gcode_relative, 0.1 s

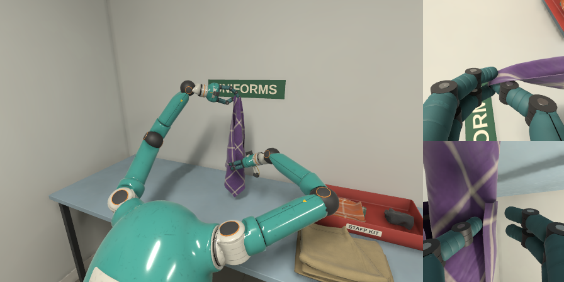R 572 -47 243, 28 85 -44, -95 31 0, 26, tips 0 -22 146, 12 21 147, -12 22 147. L 619 -30 581, 63 -75 -21, -12 17 -98, 0, tips 0 5 146, 12 -3 146, -12 -4 148. Base. Camera -442 -457 735, 84 45 -32, 46 -89 -3

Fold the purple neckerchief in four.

T1 G91 G1 X0.0 Y0.0 Z0.0 A0.0 B0.0 C0.0 S16.2
T1 M100 (thumb) 0.0 1.9 0.0
T1 M100 (index) 0.0 -1.7 0.0
T1 M100 (middle) 0.0 -1.5 0.0
